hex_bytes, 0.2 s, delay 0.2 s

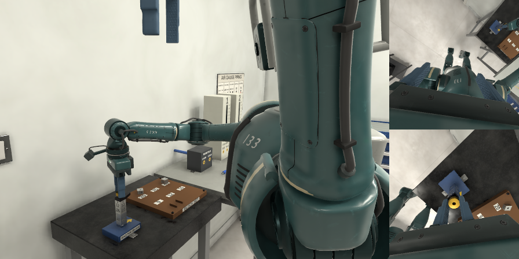R -238 395 810, 0 100 0, -51 0 86, 25. L -47 -53 426, 0 100 0, 15 0 99, 110. Base. Camera 1389, 0 22 97, 100 -1 0

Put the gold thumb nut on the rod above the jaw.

8008008007FF802D2DFFF800800800800800800000800800800
